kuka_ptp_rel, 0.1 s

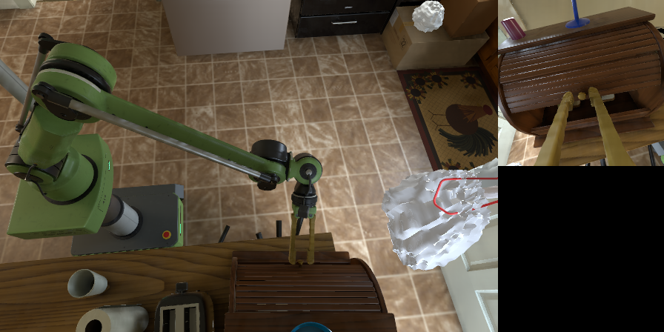R joints 12 40 123 -55 85 -93, 819 -373 192, -9 -81 -57, -99 10 1, 32. Torso joints 245. Camera 655 -464 1035, 5 42 -91, 100 -10 1

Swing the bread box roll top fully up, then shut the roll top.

; hold
